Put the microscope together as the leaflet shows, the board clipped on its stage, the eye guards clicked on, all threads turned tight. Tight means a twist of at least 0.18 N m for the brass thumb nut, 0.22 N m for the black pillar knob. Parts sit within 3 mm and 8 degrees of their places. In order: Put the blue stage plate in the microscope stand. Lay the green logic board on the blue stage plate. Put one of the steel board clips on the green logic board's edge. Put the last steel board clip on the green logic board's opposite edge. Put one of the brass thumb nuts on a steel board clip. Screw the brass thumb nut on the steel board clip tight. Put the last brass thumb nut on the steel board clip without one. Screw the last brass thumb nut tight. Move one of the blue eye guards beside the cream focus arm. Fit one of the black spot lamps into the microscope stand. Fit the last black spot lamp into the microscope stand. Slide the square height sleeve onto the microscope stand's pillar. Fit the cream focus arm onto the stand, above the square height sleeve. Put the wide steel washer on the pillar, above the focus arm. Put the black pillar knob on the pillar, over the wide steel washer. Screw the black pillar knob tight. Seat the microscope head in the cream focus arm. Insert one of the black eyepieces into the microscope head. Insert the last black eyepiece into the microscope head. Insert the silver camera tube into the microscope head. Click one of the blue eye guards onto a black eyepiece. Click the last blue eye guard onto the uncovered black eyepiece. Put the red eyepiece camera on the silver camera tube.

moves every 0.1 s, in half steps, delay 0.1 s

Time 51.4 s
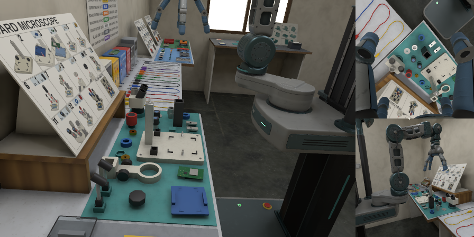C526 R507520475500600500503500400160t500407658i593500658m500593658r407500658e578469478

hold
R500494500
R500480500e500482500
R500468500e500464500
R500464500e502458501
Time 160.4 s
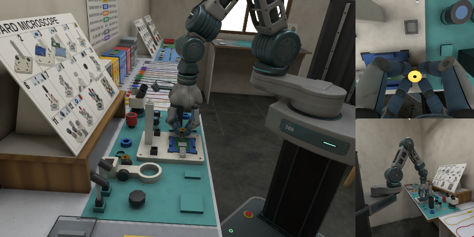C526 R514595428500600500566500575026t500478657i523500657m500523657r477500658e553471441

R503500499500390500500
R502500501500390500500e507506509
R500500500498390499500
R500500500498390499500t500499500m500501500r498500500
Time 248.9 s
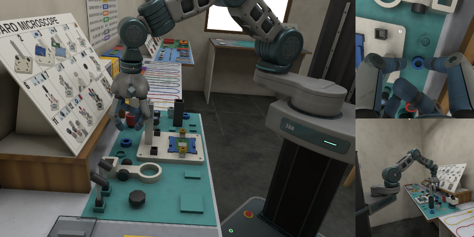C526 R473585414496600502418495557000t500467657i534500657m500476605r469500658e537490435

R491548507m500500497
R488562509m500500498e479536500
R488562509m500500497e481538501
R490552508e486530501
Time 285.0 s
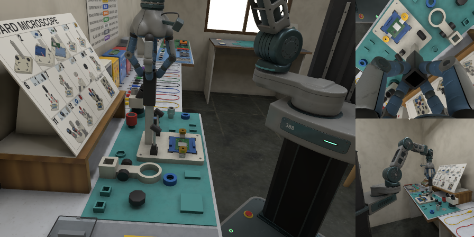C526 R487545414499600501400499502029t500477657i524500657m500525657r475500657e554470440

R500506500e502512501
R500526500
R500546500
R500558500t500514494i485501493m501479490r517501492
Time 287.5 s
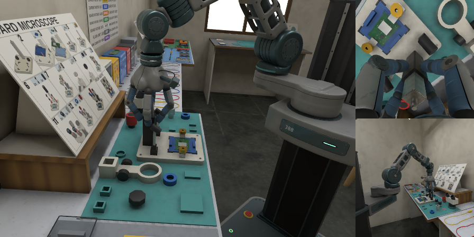C526 R487580414499600501400499502043t500469658i530500657m500531658r468500658e546479437

hold
hold
R500496500
R500480500
R501458498e518490508
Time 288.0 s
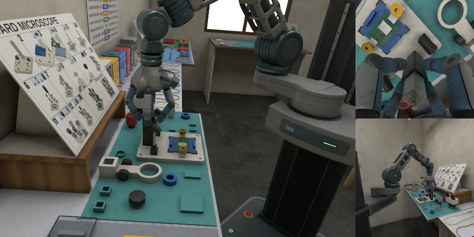C526 R487578414499600501400499502046t500468658i532500657m500532658r468500658e547479437

R502432497500496500500
R502414492500492500500
R502408473500482500500
R507416453501474498500
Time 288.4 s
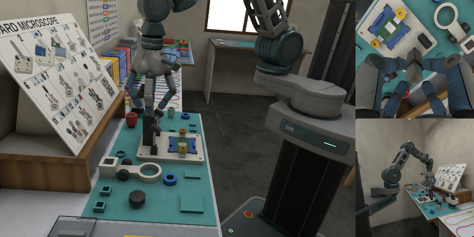C526 R488564413498600501400499497046t500468658i532500657m500532658r468500658e552474438

R508448426501470498500
R509486406501470498500
R510524399501468498500
R511548407500468500500e477526447
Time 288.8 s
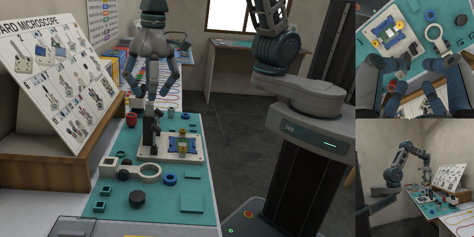C526 R489555396499600501403499476045t500468658i532500657m500532658r468500658e550474429

R509570424498468499500
R507584441498468499500
R503598460498468499500
R502602476497470501500
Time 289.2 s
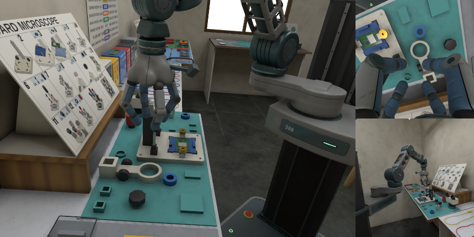C526 R491571381500600501411500453045t500468658i532500657m500532658r468500658e545481420

R502592492497476501500
R500576500499482502500
R499556502499490502500e488526493
R500538500e491522495
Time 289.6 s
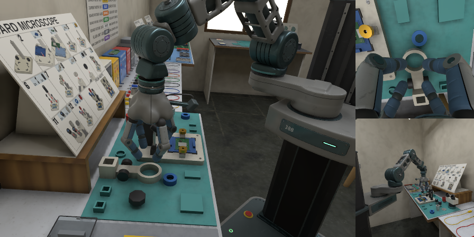C526 R491590379500600500421500439045t500468658i532500657m500532658r468500658e540488416

R502520501e495512497
R500506500500500500500e501508503
Re502504504
hold
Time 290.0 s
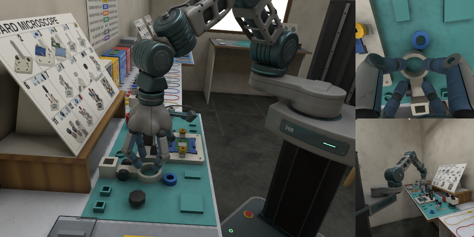C526 R491593379500600500421500439045t500468658i532500657m500532658r468500658e540490416

R500502500
hold
hold
R500514500t500488500i512500500m500512500r488500500
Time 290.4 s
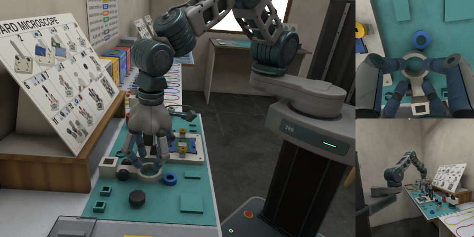C526 R491593379500600500421500439045t500468658i532500657m500532658r468500658e540490417

R501528498t500484500i517500500m500516500r484500500
R501536498
R500534500
R500530500
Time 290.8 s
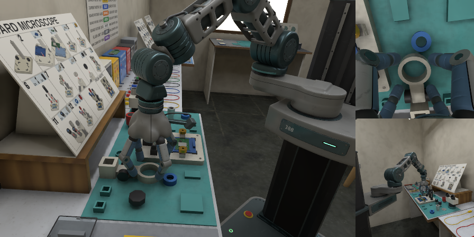C526 R491600379500600500421500439077t500452658i548500657m500548658r452500658e538493415

R500524500
R500514500
hold
hold
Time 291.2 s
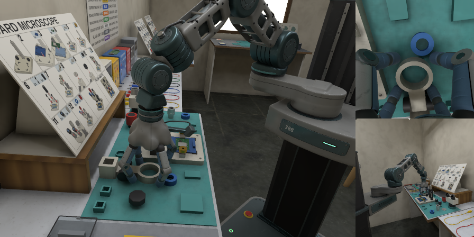C526 R491603379500600500421500439077t500452658i549500657m500548658r452500658e537494414

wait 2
Rt500505500i495500500m500495500r506500500
hold
Rt500505500i495500500m500495500r506500500
Rt500505500i495500500m500495500r506500500
Rt500505500i495500500m500495500r506500500
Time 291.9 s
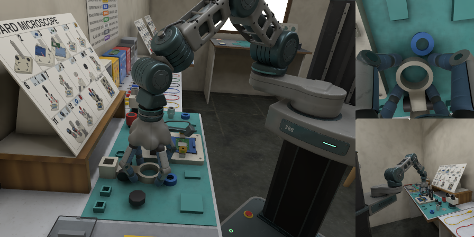C526 R491603379500600500421500439065t500458658i543500657m500542658r459500658e537494414

Rt500505500i495500500m500495500r506500500
R500500500t500500499i495500500m500499500r501500500
Rt500512496i482500494m500482494r519500493
Rt500525490i465500484m500464483r537500482
Rt500534485i453500473m500453473r549500471
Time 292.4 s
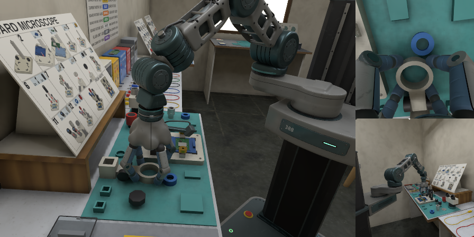C526 R491603379500600500421500439059t500460657i539500657m500539657r461500658e537494414

R500492500
R500478500t500532485
R502458501
R503436502t500531486
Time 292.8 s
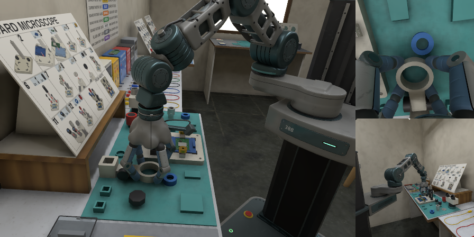C526 R491600379500600500421500439057t500462656i538500657m500538657r462500657e538492415

R511418504
R524408510
R541410517
R557420526
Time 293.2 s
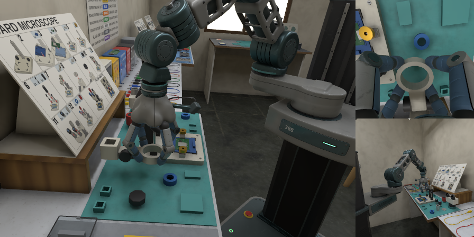C526 R495583381500600500421500439057t500462656i538500657m500538657r462500657e546481421

R570436531
R581450536
R585460541
R584464547e576468556
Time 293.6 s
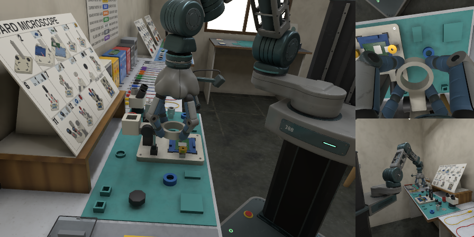C526 R510571388500600500421500439057t500462656i538500657m500538657r462500657e561471431

R572462556
R550456569
R515454574
R475458574
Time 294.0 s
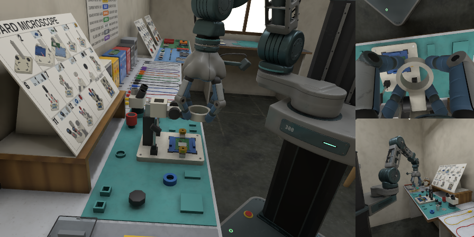C526 R523561402500600500421499439057t500462656i538500657m500538657r462500657e574466443

R454474566
R454496552
R468516535
R484524516
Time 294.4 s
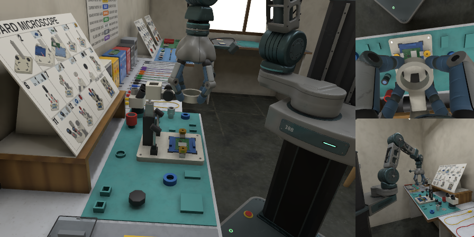C526 R515559413501600500421500439057t500462656i538500657m500538657r462500657e572466446

R495520504
R500508500
hold
hold
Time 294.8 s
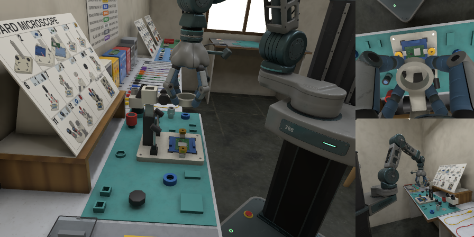C526 R514563414501600500421500439057t500462656i538500657m500538657r462500657e571467446

R500498500501500503500
hold
hold
R500502500500498504500
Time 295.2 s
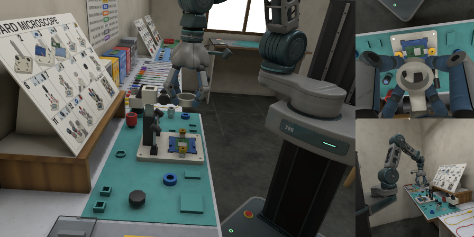C526 R514563414500600500421500439057t500462656i538500657m500538657r462500657e571467446

R502504501499496506500
R502506501
R500504500
R500506500
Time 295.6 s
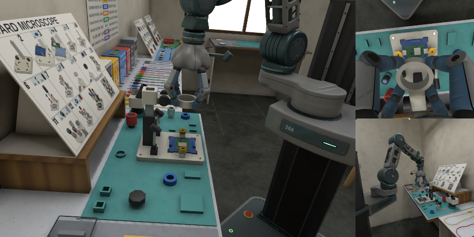C526 R514564415498600500422498438057t500462656i538500657m500538657r462500657e572467446

R500504500
R500502500
hold
hold
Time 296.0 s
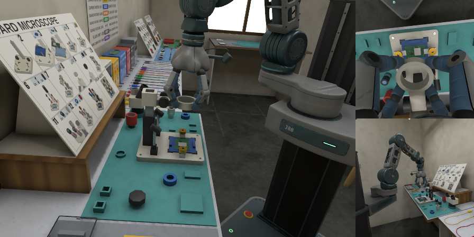C526 R514565415498600500422498438057t500462656i538500657m500538657r462500657e571467446

hold
R500510500
R500524500
R500530500
R500528500
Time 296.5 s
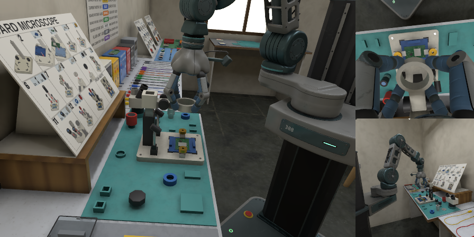C526 R514569415498600500422498438057t500462656i539500657m500538657r462500657e570468445

R500524500
R500522500t500530487m499454473
R501512498
hold
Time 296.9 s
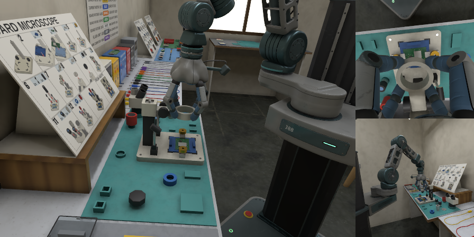C526 R514574415498600500422498438057t500462656i538500657m500538657r462500657e568469444

hold
hold
R500500500t500516495i474500490m499474490r527500489
Rt500501500i499500500m500501500r499500500
Rt500498500i502500500m500502500r498500500
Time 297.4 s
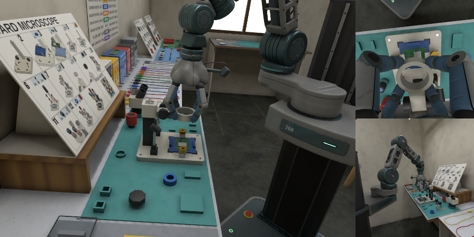C526 R514574414498600500422498438058t500461657i539500657m500538657r462500657e568469444

Rt500496500i504500500m500504500r496500500
Rt500493500i507500500m500507500r492500500
Rt500493500m500507500r492500500
Rt500496501m500505500r495500500
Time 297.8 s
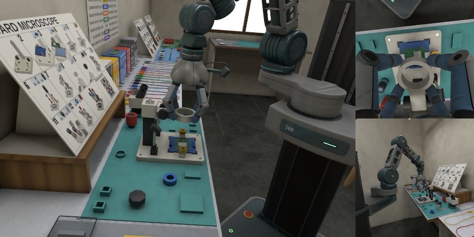C526 R514574414497600500422498438073t500454657i546500657m500545657r454500658e568469444

hold
R502486501
R502462501
R502450501
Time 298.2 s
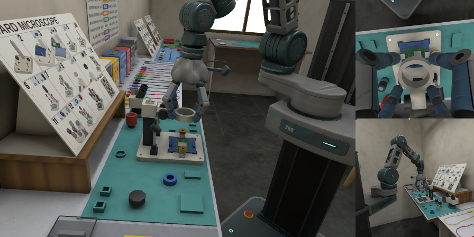C526 R514571415497600500422498438076t500452658i547500657m500547657r452500658e570468445

R500456500
R500472500
hold
hold
